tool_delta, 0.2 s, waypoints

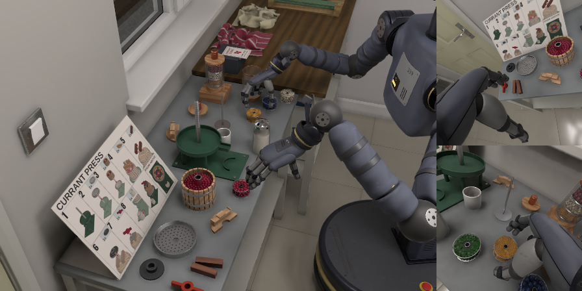R 132 1062 1458, -2 93 -38, -100 0 5, 72, tips 15 4 124, 24 90 125, 6 90 125, -10 40 66, -21 39 59. L 125 860 871, 0 100 0, 100 0 8, 96, tips 15 12 123, 21 -106 124, 4 -106 125, -13 -107 122, -28 -104 102. Camera 1129, -1 65 76, 100 2 0

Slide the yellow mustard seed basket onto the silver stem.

R502502499499500503501t500499500i500500500m501500500r500500500l500500500 L500500500500500500500
